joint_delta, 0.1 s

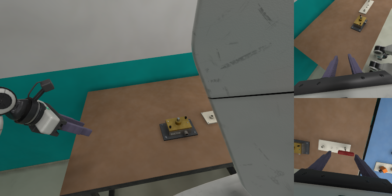R joints 99 50 -77 62 -94 109 17, 546 -422 185, 2 1 -100, -8 -100 -1, 98. L joints 56 61 -25 101 93 -97 157, 496 299 182, 30 -45 -84, -83 -56 0, 42. Torso joints 256. Base. Camera 76 136 586, 78 -15 -61, -24 -97 -8

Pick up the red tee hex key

R490501494481491494487500 L500501500500500500500500 B500500500
